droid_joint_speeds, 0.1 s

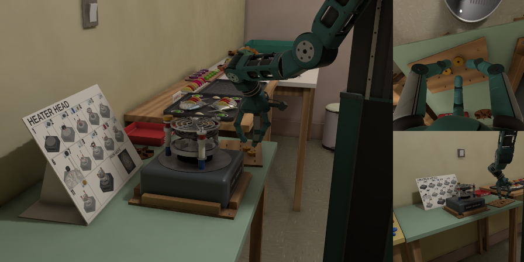R joints 104 24 56 -39 -89 -76, -86 -378 64, 1 0 -100, 91 -41 0, 36, tips 0 -26 153, 23 13 152, -23 13 153. Torso joints 839. Base. Camera 1165 191 517, -81 -51 -30, -53 85 1

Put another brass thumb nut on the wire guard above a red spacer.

[0.00, 0.02, -0.09, 0.00, 0.05, 0.04, 0.76, 0.000, 0.000, 0.000, 0.000, 0.000, 0.000, 0.000, 0.000, 0.000, 0.000, 0.000, 0.000, 0.00]
